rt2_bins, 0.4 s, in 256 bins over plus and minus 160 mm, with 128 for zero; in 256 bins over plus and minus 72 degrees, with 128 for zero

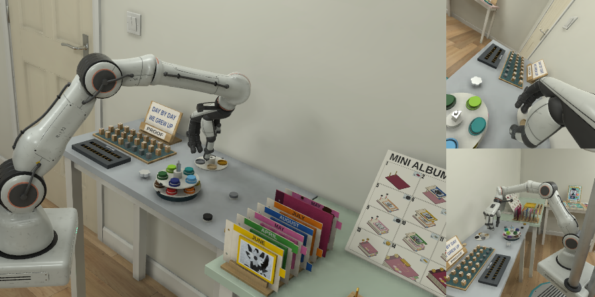R 584 290 893, -1 -1 -100, -39 92 -1, 43, tips 21 35 177, 34 99 178, 8 98 178, -14 59 87, -31 57 79. Base. Camera 333 -1245 1595, 19 90 -40, 98 -17 8

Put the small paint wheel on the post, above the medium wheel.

0 161 185 109 128 128 124 174 128 128 128 128 128 128 128 128 128 128 125 133 129 125 132 128 128 128
